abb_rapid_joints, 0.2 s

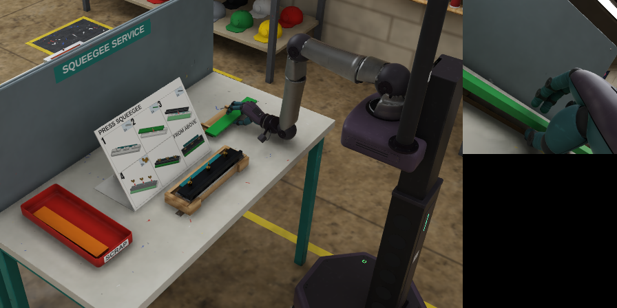R joints 4 91 2 86 -6 -89 -2, 671 3 30, 82 3 -57, 57 2 82, 29, tips 15 25 124, 23 69 125, 6 69 125, -10 40 66, -21 39 60. Torso joints 848. Base. Camera -454 1657 1418, 44 -65 -62, -81 -58 3
MoveAbsJ [4.0,90.8,2.1,86.1,-5.8,-89.3,-2.0], vmax, fine, tool0;
g_MoveTo 29.4;
Set_thumb [14.7,24.7,124.4];
Set_index [23.4,69.3,125.4];
Set_middle [5.9,69.0,125.0];
Set_ring [-9.8,39.8,65.6];
Set_little [-21.2,38.9,60.0];
Set_torso [847.6];
Set_base [0.0,0.0,0.0];

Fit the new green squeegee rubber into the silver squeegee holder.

MoveAbsJ [3.9,90.8,2.1,85.4,-5.7,-88.6,-2.0], vmax, fine, tool0;
g_MoveTo 29.7;
Set_thumb [14.8,24.3,124.5];
Set_index [23.6,69.4,124.7];
Set_middle [5.9,69.1,125.1];
Set_ring [-9.8,39.8,65.7];
Set_little [-20.9,38.9,60.3];
